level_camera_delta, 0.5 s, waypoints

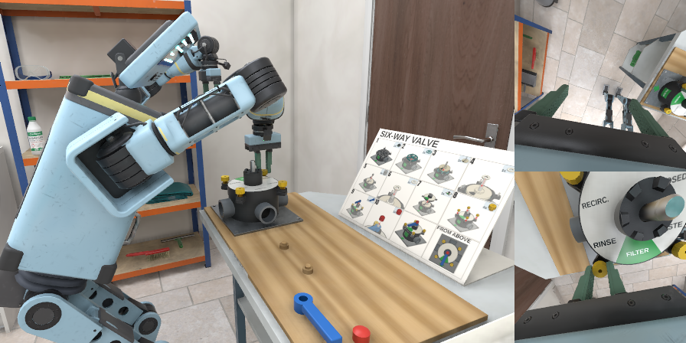R 12 309 1091, 0 100 1, -92 0 -38, 24. L -187 96 1413, 0 100 0, 48 0 -88, 110. Base. Camera 442, -1 28 96, 100 3 0

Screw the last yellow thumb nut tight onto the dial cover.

R501499500500500500511 L500501500 B500500500
